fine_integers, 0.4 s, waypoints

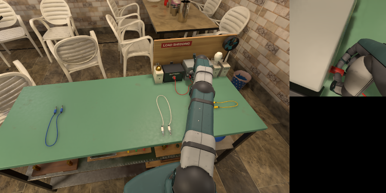R 735 -391 42, 49 40 -78, -17 -83 -53, 3, tips 14 34 106, 18 58 109, 7 45 62. Base. Head -15 49. Camera 16 152 769, 64 -17 -75, -26 -97 0
73528,-39085,4167,-25356,4118,-6060,258,1371,3423,10616,1819,5839,10858,651,4523,6243,0,0,0,-2629,8484

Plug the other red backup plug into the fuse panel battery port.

71833,-38837,4084,-25358,4103,-6015,578,1558,3300,10574,1825,5898,10767,650,4424,6838,3,0,0,-2632,8482
